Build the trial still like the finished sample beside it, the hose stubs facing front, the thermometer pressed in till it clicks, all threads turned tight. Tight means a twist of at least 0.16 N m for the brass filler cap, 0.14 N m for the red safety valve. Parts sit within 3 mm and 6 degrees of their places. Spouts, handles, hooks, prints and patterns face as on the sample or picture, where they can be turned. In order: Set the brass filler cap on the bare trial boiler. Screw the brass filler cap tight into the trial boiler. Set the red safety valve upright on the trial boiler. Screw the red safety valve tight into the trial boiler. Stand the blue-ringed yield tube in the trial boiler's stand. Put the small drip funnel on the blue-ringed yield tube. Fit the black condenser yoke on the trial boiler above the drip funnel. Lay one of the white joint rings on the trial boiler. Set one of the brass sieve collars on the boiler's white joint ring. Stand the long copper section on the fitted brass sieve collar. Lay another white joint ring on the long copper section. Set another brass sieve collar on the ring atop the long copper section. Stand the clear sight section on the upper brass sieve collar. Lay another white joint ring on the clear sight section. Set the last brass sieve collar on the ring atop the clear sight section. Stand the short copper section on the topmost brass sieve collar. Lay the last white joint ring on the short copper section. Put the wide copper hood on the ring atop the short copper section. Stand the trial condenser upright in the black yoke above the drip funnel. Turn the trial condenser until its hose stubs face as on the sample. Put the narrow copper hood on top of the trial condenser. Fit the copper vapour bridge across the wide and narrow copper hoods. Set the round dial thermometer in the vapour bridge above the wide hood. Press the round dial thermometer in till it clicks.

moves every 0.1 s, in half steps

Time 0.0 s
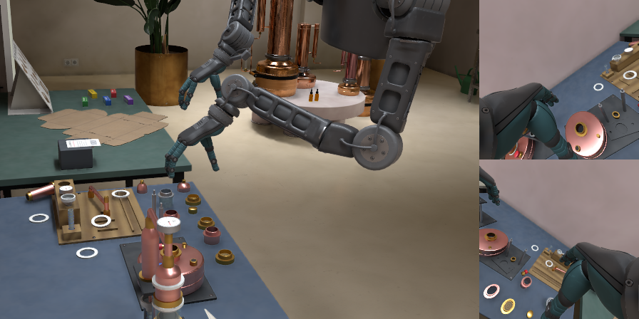C520 R477619686499600500406499466096t515488623i521606624m504606625r487607622e515518767 L477636597499600499594501534096t515512623i521394624m504394625r487393622e581606565

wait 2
Ri501500500r500489501
Ri502500500m501500500r500458494
Ri502500500m502500500r502437467
Rm502500500r503450448
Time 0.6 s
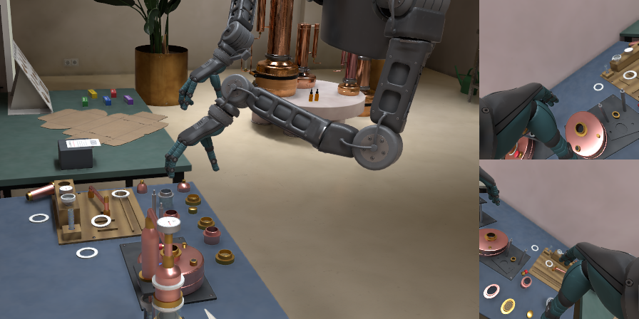C520 R477619686499600500406499466096t515488623i523605624m505606625r488561613e515518767 L477636597499600499594501534096t515512623i521394624m504394625r487393622e581606565

Rr502479458
Rr501497480
Rr500499493
Rt500501500i500499500m500499500r500500495
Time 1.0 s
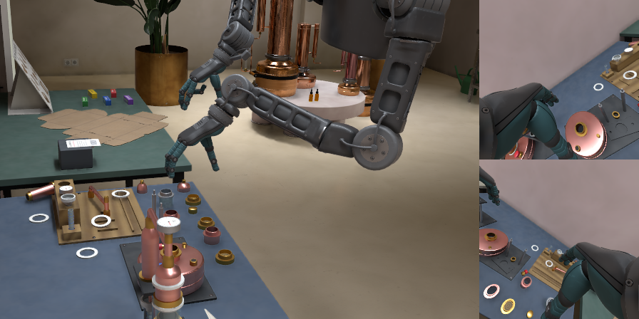C520 R477619686499600500406499466096t515488623i523606624m506606625r490539570e515518767 L477636597499600499594501534096t515512623i521394624m504394625r487393622e581606565

R498502504t500512501i500485501m500488500 L504494496500502500500e499496484
R496504508500502500500 L510484488500506500500e501494470
R494508512500506500500t500514501i501487500m500488500 L519466469500514500500e510492454
R493510518500508500500t500512500i501489500m500488500 L528448453500520500500e524488441
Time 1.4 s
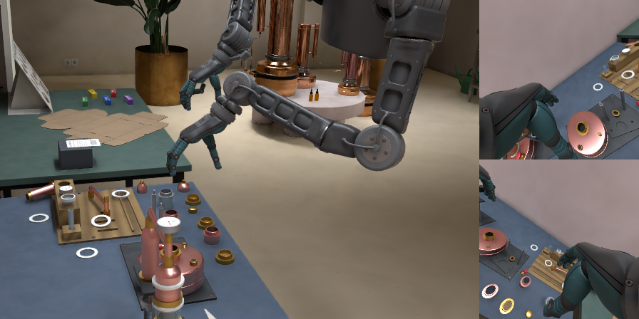C520 R477620687499600500405499468077t515501624i523590625m506594625r490540566e515518767 L479633595499600499596501529096t515512623i521394624m504394625r487393622e582605560

R491512522500508500500t500513500i500488500m500488500 L538432439500526500500e531482427
R489512524500508500500t500512500i500488500m500488500 L544424432500530500500e533474419
R489512522500508500500t500510500i500495500m500490500 L547420430500532498500
R491512522500508500500t500503500i500497500m500495500 L547418428500532498500
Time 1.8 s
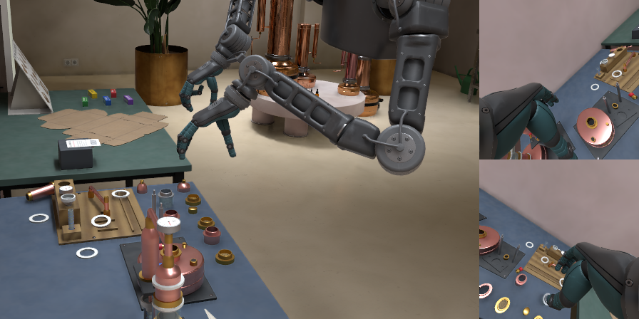C520 R475623692499600500404499473048t515515624i524577625m506579625r490540566e515516767 L487618582499600499600501509096t515512623i521394624m504394625r487393622e588600544

R491512522500508500500t500502500m500496500 L547416428502532500500
R489512524500508500500t500502500i500497500 L547418428502534500500
R489512522500508500500t501513498i499492499m500493498r500500497 L547418428500534500500e537434413
R489512522500508500500t500505499i500497499m500497499r500500499 L545418428500532498500e537426415
